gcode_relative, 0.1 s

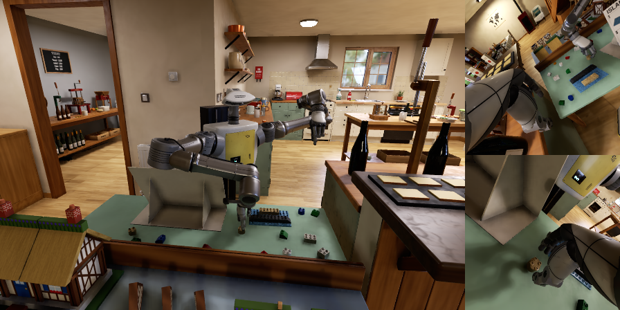R 463 -270 48, 0 0 -100, -81 59 0, 52, tips 13 17 134, 26 84 136, 7 85 135, -11 44 71. L 461 199 340, 0 0 -100, -71 71 0, 34, tips 13 -16 134, 16 -85 135, 7 -47 80, -11 -44 71. Base. Camera 1141 -847 637, -75 58 -30, 61 79 0

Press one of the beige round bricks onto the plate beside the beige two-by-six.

T1 G91 G1 X0.1 Y-0.6 Z-4.8 A0.3 B-0.3 C0.0 S50.1
T1 M100 (thumb) 0.3 1.6 -0.2
T1 M100 (index) -0.1 -2.2 0.0
T1 M100 (middle) 0.0 -1.1 0.0
T2 G91 G1 X0.0 Y0.0 Z0.0 A0.0 B0.0 C0.0 S34.0
